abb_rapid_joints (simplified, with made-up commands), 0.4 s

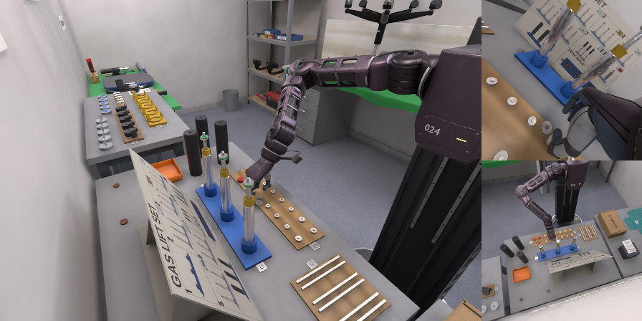R joints 72 71 -105 112 34 -39 63, 460 -278 42, 0 0 -100, 99 12 0, 18, tips 14 18 90, 14 60 91, 5 37 62, -8 34 55, -18 33 50. Torso joints 648. Base. Camera 775 243 561, -37 -76 -54, -89 45 -2
MoveAbsJ [72.1,71.3,-105.0,111.7,34.3,-38.7,63.1], v10, fine, tool0;
g_MoveTo 17.8;
Set_thumb [13.7,18.0,90.3];
Set_index [14.0,60.2,91.0];
Set_middle [5.3,36.5,62.1];
Set_ring [-8.1,33.5,55.1];
Set_little [-17.9,33.2,49.6];
Set_torso [647.9];
Set_base [0.0,0.0,0.0];

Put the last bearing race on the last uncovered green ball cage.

MoveAbsJ [68.9,69.6,-104.7,109.0,30.9,-36.8,65.5], v50, fine, tool0;
g_MoveTo 17.5;
Set_thumb [13.7,17.8,90.4];
Set_index [14.0,60.4,91.1];
Set_middle [5.3,36.9,61.8];
Set_ring [-8.2,34.0,54.7];
Set_little [-17.2,33.2,49.6];
Set_base [0.0,-0.2,0.0];
